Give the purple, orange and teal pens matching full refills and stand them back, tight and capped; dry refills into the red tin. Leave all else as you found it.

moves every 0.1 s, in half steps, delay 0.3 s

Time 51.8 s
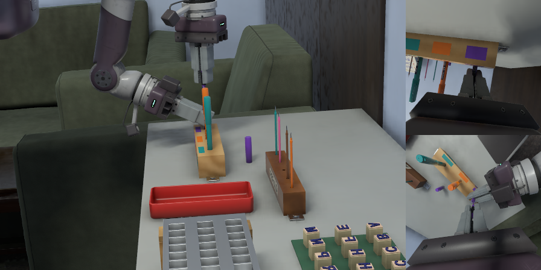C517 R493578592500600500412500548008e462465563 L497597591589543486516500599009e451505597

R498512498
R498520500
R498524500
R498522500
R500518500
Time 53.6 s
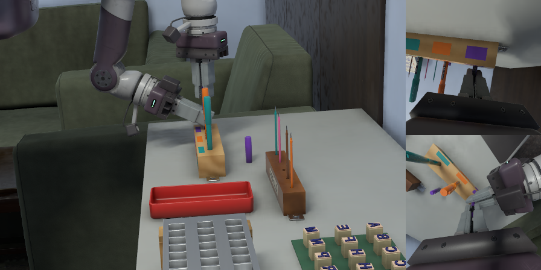C517 R493586591500600500413500550008e463471564 L497597591589543486516500599009e451505597

R498502500500602500500
R498502500500588500500
R498502500500568500510
R498502500502538500507
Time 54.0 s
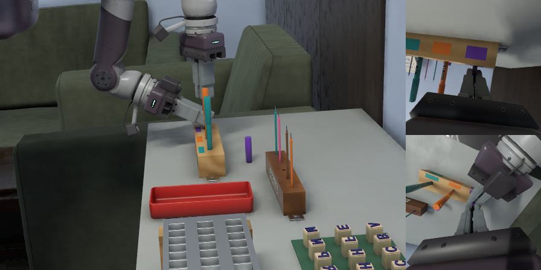C517 R493586591500600500460500592008e463471565 L497597591589542486516500599009e451505597

R498502500
hold
R496498498
R492498500
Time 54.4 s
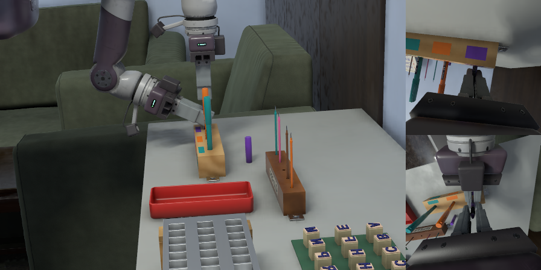C517 R493586591500600500501500600015e463472564 L497597591589543486516500599009e451505597

R488498499
R488498495
R493498490
R504498492
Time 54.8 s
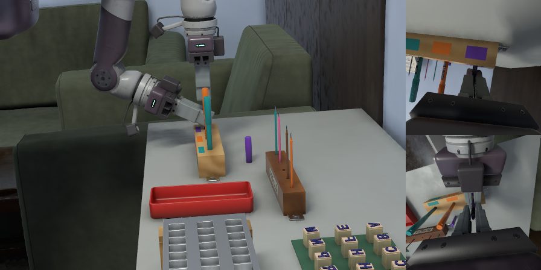C517 R493587591500600500501500600015e463471565 L497597591589543486516500599009e451505597

R514498497
R518500497
R518500499
R510498507
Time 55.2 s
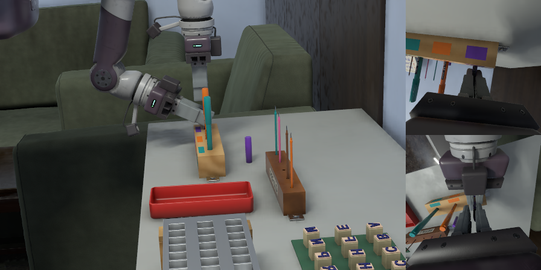C517 R492586590500600500501500600015e464471564 L497597590589543486516499599009e451505597

R499498516
R487498513
R480498505500502498500
R478498503
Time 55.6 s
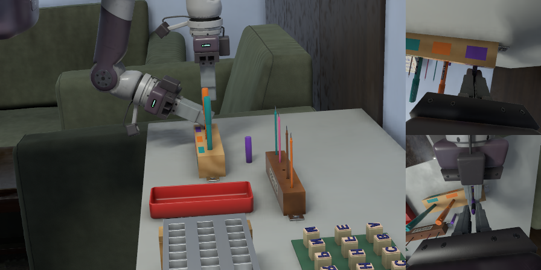C517 R495586591499600500501500600015e464473564 L497597591589543486516500599009e451505597

R480498501
R488498491
R499498484
R509500486
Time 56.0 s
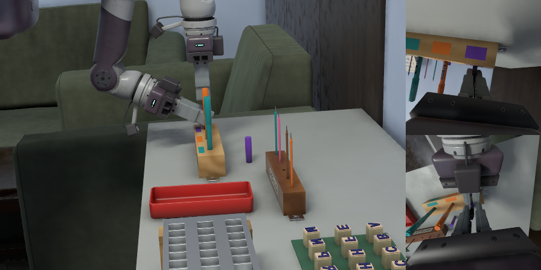C517 R491587592500600500502500600015e462471565 L497597591589542486515500599009e451505597

R516498495
R518498497
R516498499
R510498507
